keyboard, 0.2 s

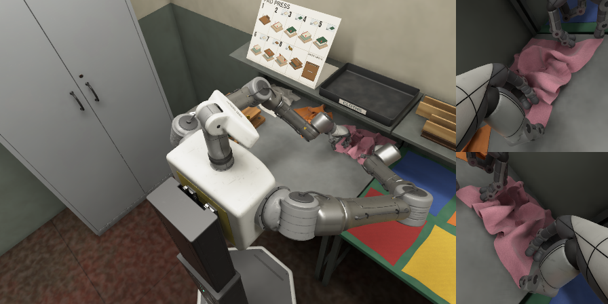R 520 1246 901, 0 100 0, 35 0 94, 34, tips 14 26 135, 25 75 135, 7 76 135, -11 44 71. L 388 1246 1023, 0 100 0, -95 0 -32, 33, tips 15 -26 134, 26 -75 135, 7 -76 135, -11 -43 72. Base. Camera 2050, -10 76 64, 99 14 0

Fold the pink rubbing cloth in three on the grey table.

-
